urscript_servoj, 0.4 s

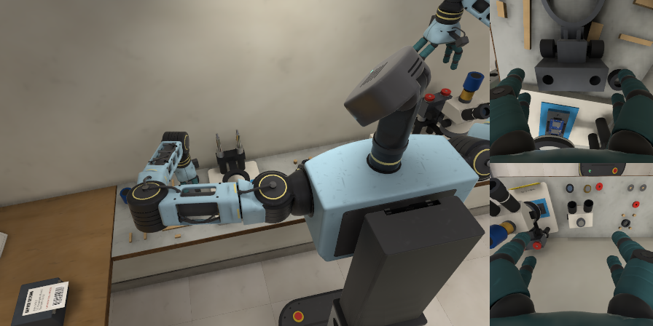R joints 147 61 -110 100 123 -115 -48, 381 -303 1291, 0 0 -100, 0 100 0, 101, tips 18 -59 131, 19 59 131, -19 59 131, -19 -59 131. L joints 101 86 -116 102 88 -75 -152, 405 452 938, -1 0 -100, 98 20 -1, 112, tips 19 66 131, 19 -66 131, -19 -66 131, -19 66 131. Torso joints 755. Base. Camera -395 339 1875, 68 -7 -73, -19 -98 -8
servoj([2.5666, 1.0696, -1.9187, 1.7486, 2.1401, -2.0135, -0.8448]) # right
rq_move(23) # right
set_thumb([0.018, -0.059, 0.131]) # right
set_index([0.019, 0.059, 0.131]) # right
set_middle([-0.019, 0.059, 0.131]) # right
set_ring([-0.019, -0.059, 0.131]) # right
servoj([1.7614, 1.5046, -2.0281, 1.7866, 1.5296, -1.3106, -2.6548]) # left
rq_move(0) # left
set_thumb([0.019, 0.066, 0.131]) # left
set_index([0.019, -0.066, 0.131]) # left
set_middle([-0.019, -0.066, 0.131]) # left
set_ring([-0.019, 0.066, 0.131]) # left
set_torso([0.755])
set_base([0.000, 0.000, 0.0000])

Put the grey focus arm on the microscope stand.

set_thumb([0.018, -0.060, 0.131]) # right
set_index([0.019, 0.058, 0.131]) # right
set_ring([-0.019, -0.059, 0.132]) # right
servoj([1.6974, 1.4732, -2.0566, 1.7565, 1.5155, -1.2137, -2.6552]) # left
set_base([0.000, 0.000, 0.0002])
